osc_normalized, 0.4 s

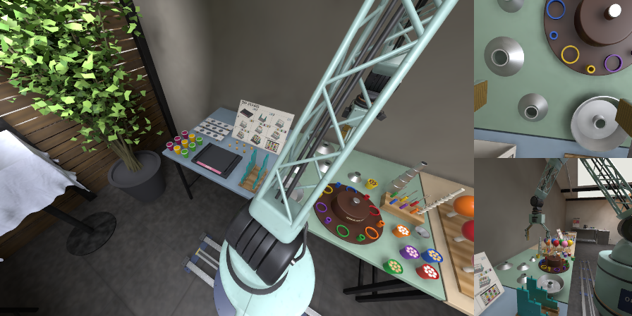R -119 -638 1059, 0 0 -100, 0 100 0, 176. Base. Camera 21 141 1622, 35 -59 -73, -86 -51 0

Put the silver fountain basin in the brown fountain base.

[-0.001, 0.001, -0.231, 0.000, 0.000, 0.000, -1.00, 0.002, 0.000, 0.000]
